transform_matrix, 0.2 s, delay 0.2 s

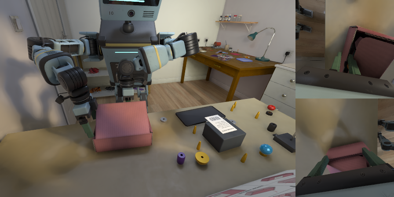R 604 -155 86, -1 15 -99, -100 -8 0, 105. L 506 -8 84, 17 0 -99, 98 9 17, 22. Base. Camera 1083 19 476, -86 10 -49, 10 99 2
right matrix: 0.076 -0.997 -0.010 0.604 -0.986 -0.077 0.148 -0.155 -0.148 -0.001 -0.989 0.086; gripper: 0.105
left matrix: -0.091 0.982 0.168 0.506 0.996 0.091 0.004 -0.008 -0.011 0.168 -0.986 0.084; gripper: 0.022
base: 0.000 0.000 0.000

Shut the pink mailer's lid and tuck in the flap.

right matrix: 0.085 -0.996 -0.012 0.604 -0.987 -0.086 0.134 -0.156 -0.134 0.001 -0.991 0.072
left matrix: -0.091 0.981 0.169 0.506 0.996 0.092 0.003 -0.009 -0.012 0.168 -0.986 0.071
